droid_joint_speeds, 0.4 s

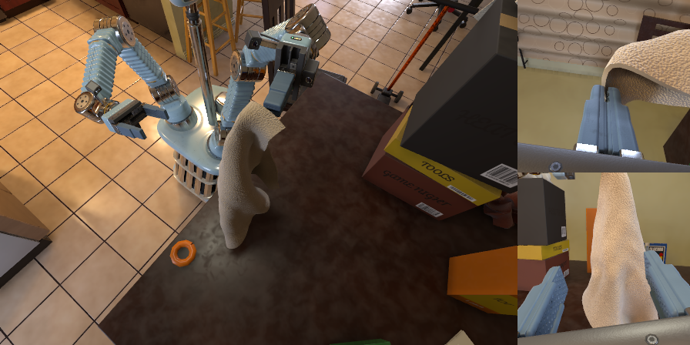R joints -54 21 -16 92 99 65 62, 353 224 299, -22 95 23, 97 18 18, 76. L joints 48 -22 -6 53 46 60 43, 277 527 510, 96 29 4, 2 7 -100, 3. Torso joints 255. Camera 514 657 795, -39 -24 -89, -60 80 5

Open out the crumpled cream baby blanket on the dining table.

[0.00, 0.00, 0.00, 0.00, 0.00, 0.00, 0.00, 0.19, 0.00, 0.00, 0.00, 0.00, 0.00, 0.00, 0.00, 1.00, 0.000]
